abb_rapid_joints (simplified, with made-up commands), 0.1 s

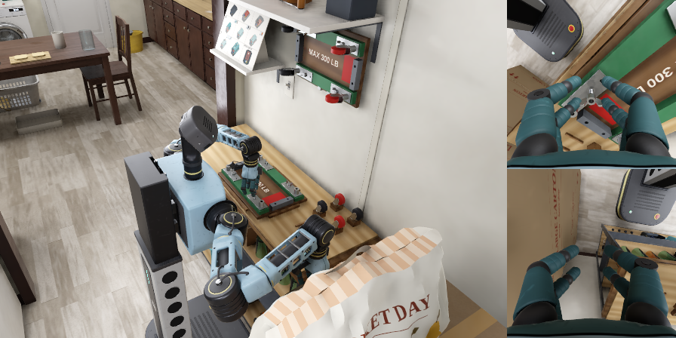R joints 82 126 -63 133 -72 101 90, 232 -450 162, 1 0 -100, -16 99 0, 33, tips 19 -25 131, 19 25 131, -19 25 131, -19 -25 131. L joints 82 46 -75 129 -88 101 127, 346 121 97, 0 0 -100, 71 70 0, 27, tips 18 22 131, 19 -22 131, -19 -23 131, -19 23 131. Torso joints 593. Base. Camera -330 -1045 1129, 42 71 -57, 86 -51 1
T_ROB_R: MoveAbsJ [81.7,126.3,-63.0,132.8,-72.4,100.8,90.5], v10, fine, tool0;
T_ROB_R: g_MoveTo 33.5;
T_ROB_R: Set_thumb [18.9,-24.7,131.0];
T_ROB_R: Set_index [18.6,25.0,131.2];
T_ROB_R: Set_middle [-18.6,25.3,131.1];
T_ROB_R: Set_ring [-18.6,-25.3,130.7];
T_ROB_L: MoveAbsJ [82.5,46.0,-75.1,129.4,-88.2,100.7,127.4], v10, fine, tool0;
T_ROB_L: g_MoveTo 27.2;
T_ROB_L: Set_thumb [18.4,21.7,131.2];
T_ROB_L: Set_index [18.6,-21.7,130.8];
T_ROB_L: Set_middle [-18.6,-23.2,131.4];
T_ROB_L: Set_ring [-18.6,22.7,131.2];
Set_torso [593.3];
Set_base [0.0,0.0,0.0];

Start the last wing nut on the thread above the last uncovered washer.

T_ROB_R: Set_thumb [18.9,-25.2,130.9];
T_ROB_R: Set_index [18.6,25.5,131.1];
T_ROB_R: Set_middle [-18.6,25.4,131.0];
T_ROB_R: Set_ring [-18.6,-25.4,130.7];
T_ROB_L: MoveAbsJ [81.8,46.5,-75.3,129.8,-88.9,99.7,127.1], v30, fine, tool0;
T_ROB_L: g_MoveTo 27.5;
T_ROB_L: Set_thumb [18.4,21.9,131.3];
T_ROB_L: Set_index [18.6,-21.8,130.7];
T_ROB_L: Set_middle [-18.6,-3.7,124.4];
T_ROB_L: Set_ring [-18.6,4.7,125.1];
Set_base [0.1,0.0,0.0];
